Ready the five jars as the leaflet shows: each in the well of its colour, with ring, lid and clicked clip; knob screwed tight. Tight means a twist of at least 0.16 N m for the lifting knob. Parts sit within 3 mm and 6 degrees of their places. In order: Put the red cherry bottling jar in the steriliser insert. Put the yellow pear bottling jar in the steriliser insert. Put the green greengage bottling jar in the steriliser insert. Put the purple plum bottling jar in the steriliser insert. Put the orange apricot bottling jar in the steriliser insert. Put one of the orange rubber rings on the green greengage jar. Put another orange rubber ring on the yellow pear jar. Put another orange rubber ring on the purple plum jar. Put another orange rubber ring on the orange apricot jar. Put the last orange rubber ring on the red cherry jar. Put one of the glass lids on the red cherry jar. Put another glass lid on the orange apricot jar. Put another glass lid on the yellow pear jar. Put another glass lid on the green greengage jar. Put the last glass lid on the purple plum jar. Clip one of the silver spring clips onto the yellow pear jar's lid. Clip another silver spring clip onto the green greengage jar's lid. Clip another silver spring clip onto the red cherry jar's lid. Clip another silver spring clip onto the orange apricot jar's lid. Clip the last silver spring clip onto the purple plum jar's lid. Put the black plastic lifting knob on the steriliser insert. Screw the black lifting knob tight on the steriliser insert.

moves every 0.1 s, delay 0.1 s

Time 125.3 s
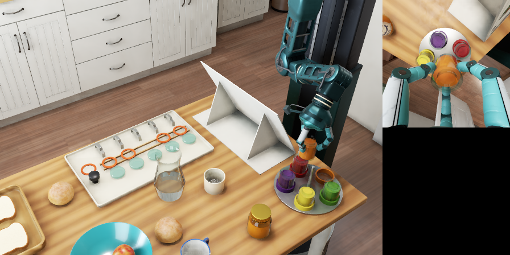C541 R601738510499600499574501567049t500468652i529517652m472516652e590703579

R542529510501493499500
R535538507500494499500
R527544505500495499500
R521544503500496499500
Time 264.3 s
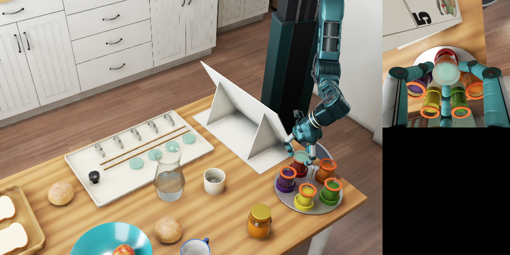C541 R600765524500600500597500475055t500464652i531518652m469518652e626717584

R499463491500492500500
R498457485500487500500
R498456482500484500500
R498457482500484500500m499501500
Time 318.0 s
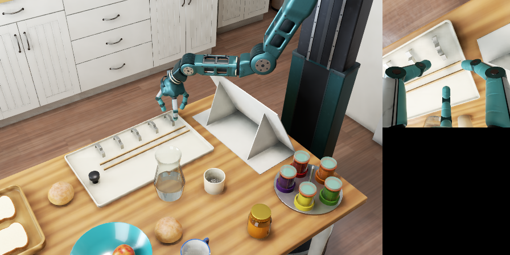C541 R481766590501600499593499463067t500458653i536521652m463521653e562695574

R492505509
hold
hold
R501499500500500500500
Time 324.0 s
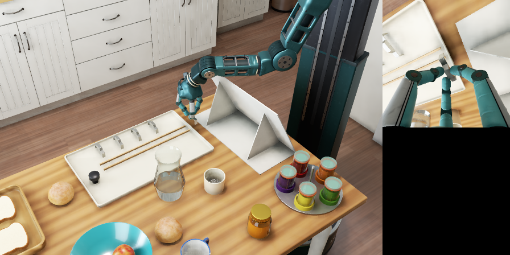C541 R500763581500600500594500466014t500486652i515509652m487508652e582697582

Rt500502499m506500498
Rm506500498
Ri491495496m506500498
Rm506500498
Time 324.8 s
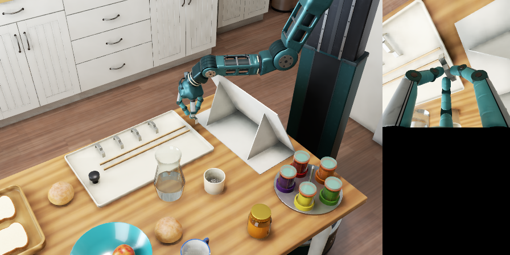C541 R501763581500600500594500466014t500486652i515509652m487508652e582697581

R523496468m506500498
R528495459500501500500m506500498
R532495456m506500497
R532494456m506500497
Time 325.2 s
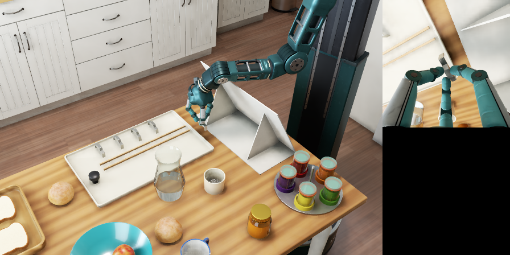C541 R509761569500600500594500466014t500486652i515509652m487508652e590699579

R532494456m506500498
R532495456500501499500m506501498
R532495456m506501498
R532495455m506500498
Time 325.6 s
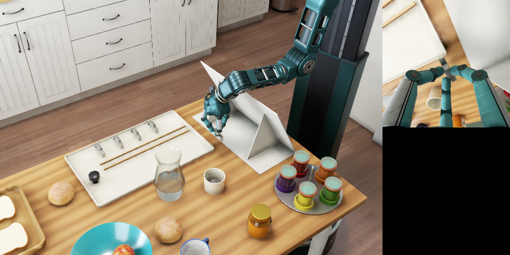C541 R525758548499600501593501464014t500486652i515509652m487508651e598700577

R532494455m506500498
R533495455m506500498
R533495456m506500498
R532495456m506500498
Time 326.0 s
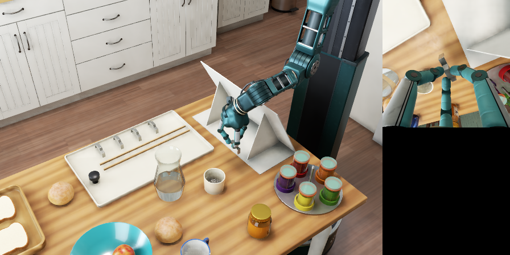C541 R538756532499600500593501464014t500486652i515509652m487508651e600700574

R532495455m506500498
R533495456m506501498
R535496457499501499500m506501498
R536496458m506501498
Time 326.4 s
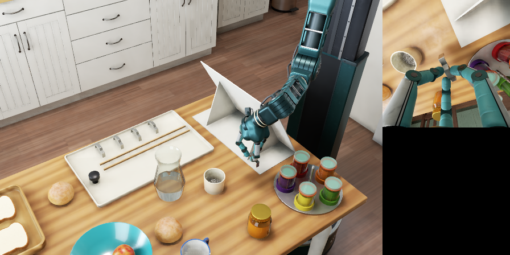C541 R554754511499600500593501464014t500486652i515509652m487508651e600698565

R539496461500501499500i491495495m506501498
R542497465500502499500m506501498
R546498471500503499500m506501498
R549499476500504499500m506501498
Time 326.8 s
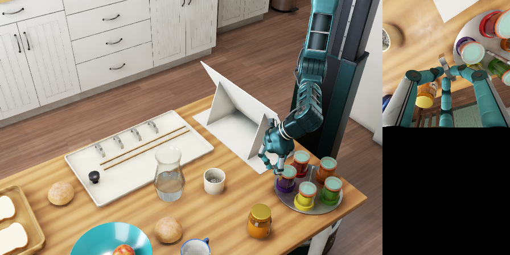C541 R572753496500600500592500462014t500486652i515508652m487508651e602695554

R549500480500504500500m506501498
R547501482500504500500m506501498
R538503487500504499500m506501498
R526505491m506501498
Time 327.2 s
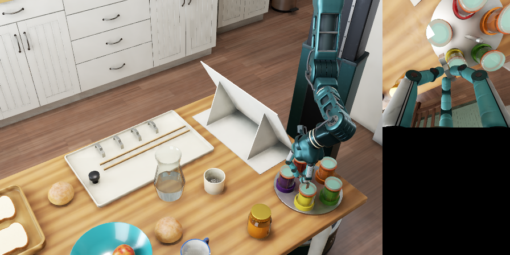C541 R593753488499600500590501456014t500486652i515508652m487508651e609692547

R513504495m506501498
Rm506501498
Rm506501498
Rm506501498
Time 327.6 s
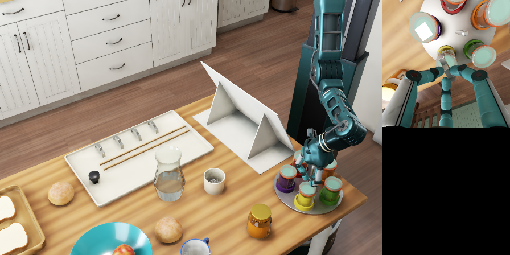C541 R598754486500600500589500455014t500486652i515508652m487508651e611691544

R499501500m506501498
R499503499499498500500m506501498
R498506498499496500500m506501498
R498512499500497500500m506501498
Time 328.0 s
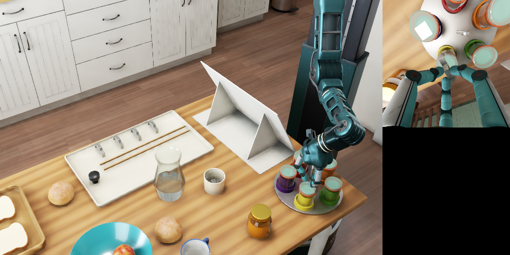C541 R597755486500600499590500457014t500486652i515508652m487508651e611691544

R499517500m506501498
R500517500500499500500m506501498
R500512500m506501498
R500506500m506501498
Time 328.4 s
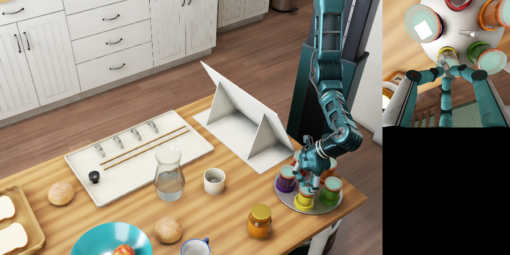C541 R597761485500600500591500459014t500486652i515508652m487508651e611691543

Rm505501499
Rm505501499
Rm505501499
Ri492496497m504501499
R500502500t500501500i493497498m503501500
R500501500i494497498m502501500
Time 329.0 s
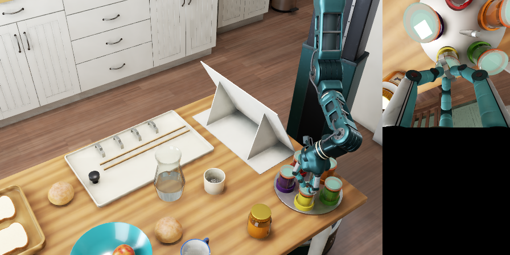C541 R597762485500600499591500459014t500487651i515509652m487508651e611691543

R500499501t501500500i495497498m501501500
R500498501m501501500
R500497501i496498499m501501500
R500496500m501501500
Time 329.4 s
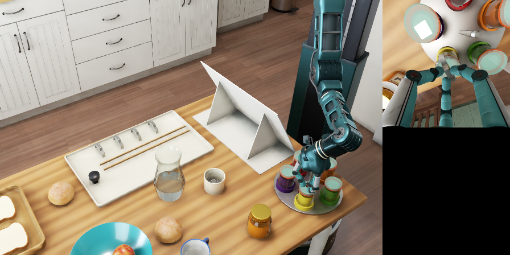C541 R597761485500600500591500459015t500486652i515509652m486508652e611691543

R500494500m501501500
R500494500m501501500
Ri496498498
Rt500501500i499499499m501499499
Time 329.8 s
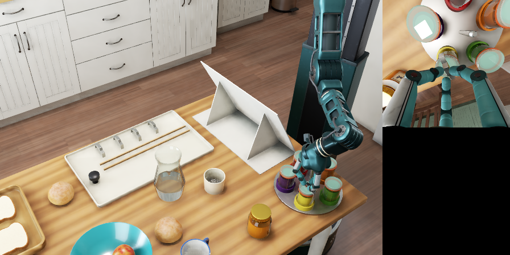C541 R597759486500600500591500459013t500486652i513507652m486508652e611691544

R499500500
hold
hold
R500499500t500497500i502501500m498501500
Rt500493501i505503501m495503501
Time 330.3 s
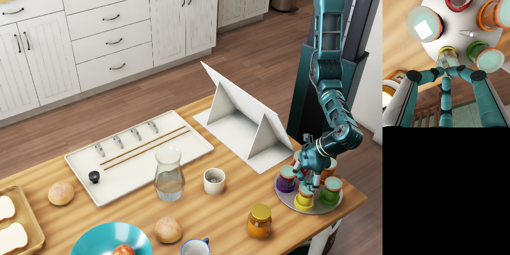C541 R597759486500600500591500459012t500487652i513507651m487508651e611691544

R500498500t500491500i507504501m493504501
R499497501t500493500
R493492503t500496500
R484488507500499500500i502501500
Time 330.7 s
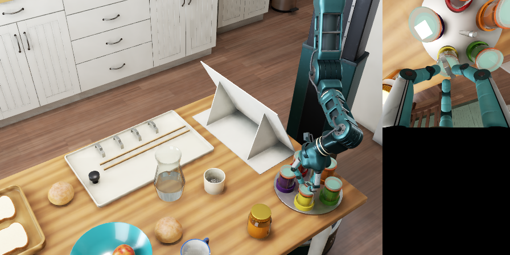C541 R596758486500600500591500459028t500478652i519511652m481511652e611691544

R470490512500498500500
R458495517500497500500
R452498520500496500500
R452498522500496500500
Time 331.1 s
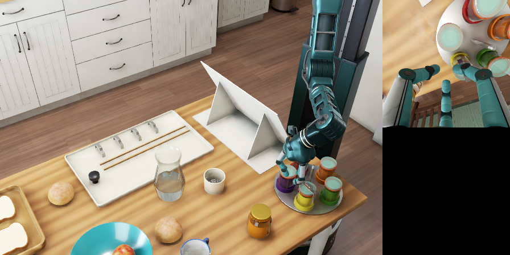C541 R582754491500600500593500462030t500477652i520512652m480512652e607694549

R454499525
R456500529500498501500
R459500533
R461500535500499501500
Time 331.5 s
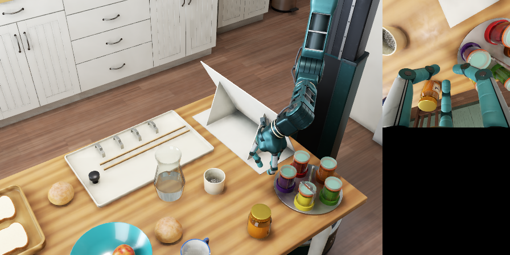C541 R565754500501600500594499466030t500477652i520512652m480512652e601696557

R462501536
R462501537
R462500537
R463500537500499501500
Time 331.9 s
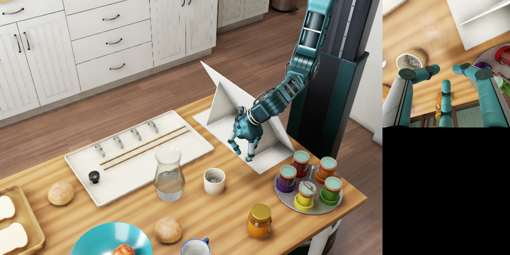C541 R546754517501600499594499466030t500477652i520512652m480512652e599698566

R463501537
R462501537
R462501537501499500500
R462500537
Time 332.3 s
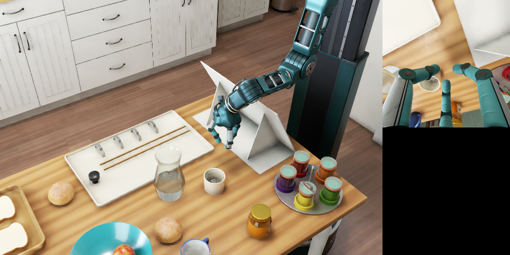C541 R531754531501600499595499467030t500477652i520512652m480512652e596699571

R463500537
R462500536500500501500
R462501536
R462500537500499501500
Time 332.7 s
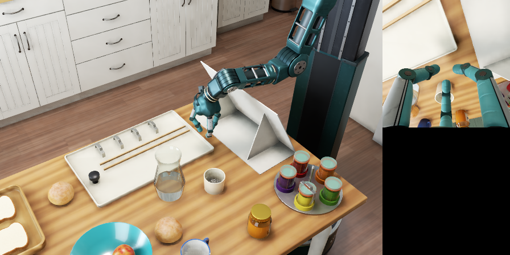C541 R513755548501600499595499468030t500477652i520512652m480512652e589698573

R462500537
R462500537
R462500536
R462500536501499501500
